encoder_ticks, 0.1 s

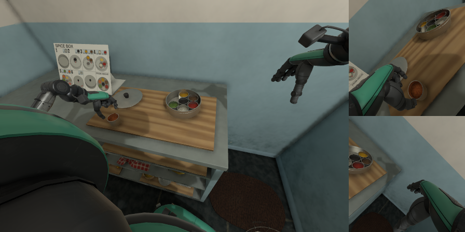R joints 100 39 -84 93 -104 67 -148, 581 -80 255, 0 0 -100, 91 42 0, 96, tips 15 -12 123, 21 106 124, 4 106 125, -13 107 122, -28 104 102. L joints -35 42 57 112 71 -71 -20, 318 550 91, 0 0 -100, -100 0 0, 40, tips 15 -9 125, 15 -84 125, 6 -43 74, -10 -41 66, -22 -39 60. Torso joints 272. Base. Camera 113 43 505, 57 37 -73, 50 -86 -5
3191,2496,1096,3110,862,2813,367,96,15,-12,123,21,106,124,4,106,125,-13,107,122,-28,104,102,1655,2526,2692,3326,2856,1235,1821,40,15,-9,125,15,-84,125,6,-43,74,-10,-41,66,-22,-39,60,272,0,0,2048

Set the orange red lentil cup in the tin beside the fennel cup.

3191,2496,1096,3110,861,2814,367,96,15,-12,123,21,106,124,4,106,125,-13,107,122,-28,104,102,1656,2531,2691,3321,2860,1231,1819,40,15,-9,125,15,-84,125,6,-43,74,-10,-41,66,-21,-39,60,272,0,0,2048
